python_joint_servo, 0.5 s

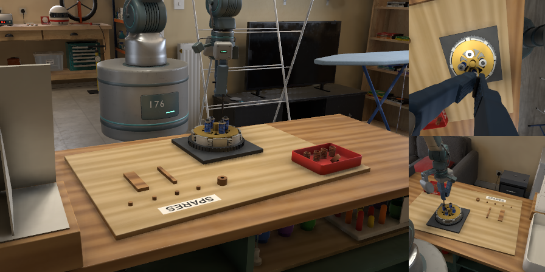R joints -7 26 121 -1 33 -55, 480 49 176, 0 -1 -100, -89 46 0, 4. Torso joints 249. Base. Camera 1462 -563 431, -82 47 -32, 49 87 1
arm.servo_j([-0.115, 0.461, 2.113, -0.021, 0.570, -0.958])
arm.gripper.move(0.004)
torso.move(0.249)
base.move(0.000, 0.000, 0.000)

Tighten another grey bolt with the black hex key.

arm.servo_j([-0.122, 0.480, 2.077, -0.014, 0.570, -2.048])
arm.gripper.move(0.000)
